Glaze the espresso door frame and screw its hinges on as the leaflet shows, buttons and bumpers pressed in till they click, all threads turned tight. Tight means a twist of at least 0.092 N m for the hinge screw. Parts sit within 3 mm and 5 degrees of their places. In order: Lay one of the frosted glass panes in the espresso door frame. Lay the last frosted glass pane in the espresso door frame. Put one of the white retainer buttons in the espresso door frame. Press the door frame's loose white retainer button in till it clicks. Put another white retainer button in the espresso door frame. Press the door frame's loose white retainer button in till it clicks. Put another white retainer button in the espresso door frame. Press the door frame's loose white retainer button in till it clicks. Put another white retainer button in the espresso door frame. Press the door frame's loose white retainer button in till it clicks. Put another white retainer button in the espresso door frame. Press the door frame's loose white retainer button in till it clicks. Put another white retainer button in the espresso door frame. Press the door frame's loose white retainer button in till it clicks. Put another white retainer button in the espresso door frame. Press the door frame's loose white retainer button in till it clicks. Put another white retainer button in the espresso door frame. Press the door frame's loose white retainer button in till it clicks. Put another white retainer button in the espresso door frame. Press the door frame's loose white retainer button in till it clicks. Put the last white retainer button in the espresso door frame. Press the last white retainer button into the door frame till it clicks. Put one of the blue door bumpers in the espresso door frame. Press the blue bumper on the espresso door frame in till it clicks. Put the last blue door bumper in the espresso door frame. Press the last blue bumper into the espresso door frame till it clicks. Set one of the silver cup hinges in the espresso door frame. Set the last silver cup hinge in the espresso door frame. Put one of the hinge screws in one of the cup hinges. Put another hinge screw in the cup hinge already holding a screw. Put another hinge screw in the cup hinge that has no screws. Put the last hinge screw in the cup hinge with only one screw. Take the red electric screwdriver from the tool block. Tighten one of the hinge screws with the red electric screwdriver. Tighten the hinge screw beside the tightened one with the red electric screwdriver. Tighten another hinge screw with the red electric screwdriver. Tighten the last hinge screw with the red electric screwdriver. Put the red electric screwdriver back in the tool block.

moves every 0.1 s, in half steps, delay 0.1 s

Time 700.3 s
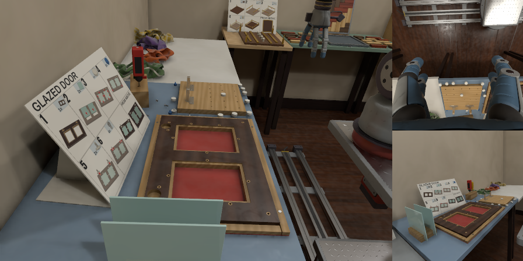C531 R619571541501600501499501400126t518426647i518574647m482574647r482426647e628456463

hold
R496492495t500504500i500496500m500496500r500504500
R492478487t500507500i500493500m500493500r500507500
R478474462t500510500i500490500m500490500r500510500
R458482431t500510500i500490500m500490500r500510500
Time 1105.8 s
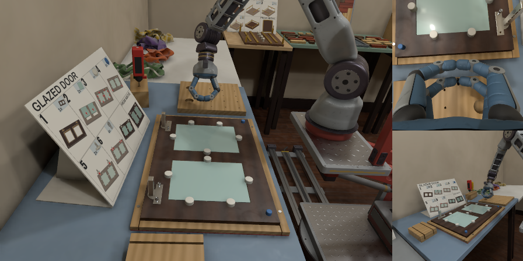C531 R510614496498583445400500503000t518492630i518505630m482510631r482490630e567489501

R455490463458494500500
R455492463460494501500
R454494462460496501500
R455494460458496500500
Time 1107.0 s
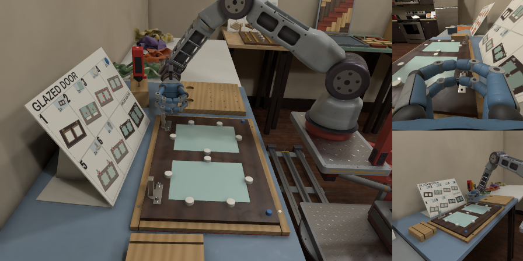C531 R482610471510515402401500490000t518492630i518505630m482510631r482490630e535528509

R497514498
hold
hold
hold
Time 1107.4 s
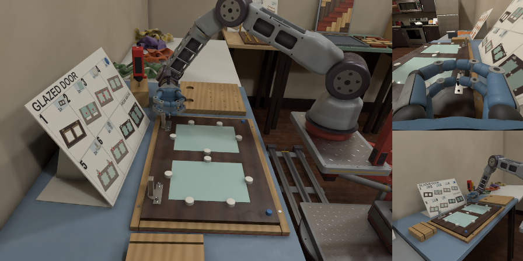C531 R481612470510511401401500489000t518492630i518505630m482510631r482490630e532534509

R498506503
R498512506
R498516506
R500514503
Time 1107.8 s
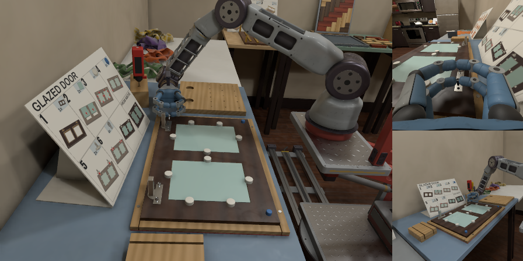C531 R481614471510511401401500490000t518492630i518505630m482510631r482490630e532535509

R500512500
R500508497
hold
R501504498t500501499
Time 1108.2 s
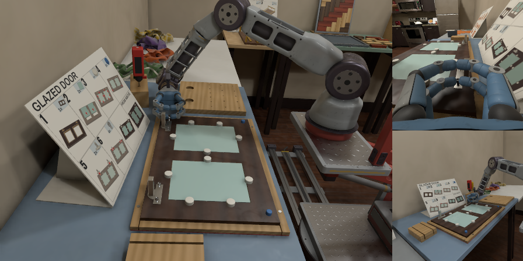C531 R481616471510511401401500490000t518492630i518505630m482510631r482490630e532537510

R500504500
R500504500
hold
hold
hold
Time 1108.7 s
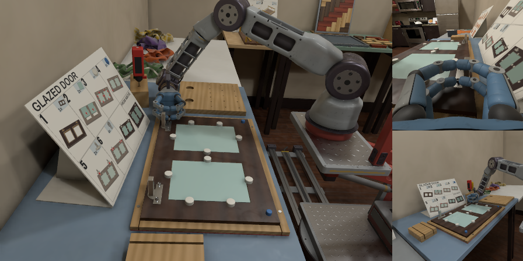C531 R481616471510511401401500490000t518492630i518505630m482510631r482490630e531538510

R500502500
hold
R498502499
hold
R500502500
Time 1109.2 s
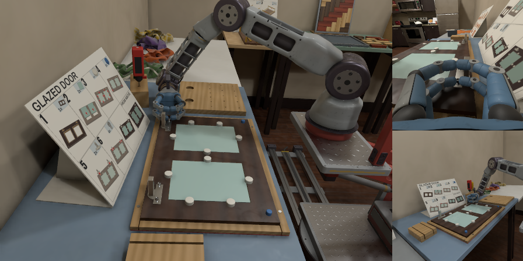C531 R481617471510511401401500490000t518492630i518505630m482509631r482490630e531538509

hold
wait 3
R500502500
R500504500
hold
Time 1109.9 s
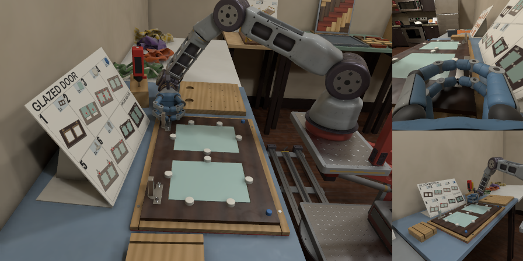C531 R481617471510511401401500490000t518492630i518505630m482509631r482490631e531538510

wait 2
Rt500499500i500501499m500499498r500501499
Rt500495500i500507500m500503499r500497499
Rt500492501i500511500m500506499r500495500
Rr500494501
Rm500504501r500496501
